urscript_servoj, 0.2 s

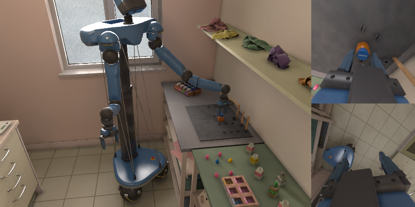R joints 45 1 116 0 -113 -45, 336 -470 992, 5 -5 -100, 0 -100 5, 94. L joints 20 43 42 0 -85 136, 632 421 936, 0 0 -100, 40 92 0, 54. Torso joints 800. Base. Camera 1359 -1067 1947, -61 61 -50, 71 70 -2
servoj([0.7850, 0.0249, 2.0211, 0.0025, -1.9758, -0.7842]) # right
rq_move(0) # right
servoj([0.3564, 0.7552, 0.7244, -0.0015, -1.4766, 2.3721]) # left
rq_move(108) # left
set_torso([0.800])
set_base([0.000, 0.000, 0.0000])

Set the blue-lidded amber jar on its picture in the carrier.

servoj([0.3562, 0.7682, 0.6729, -0.0016, -1.4383, 2.3723]) # left
set_base([0.000, 0.000, 0.0002])
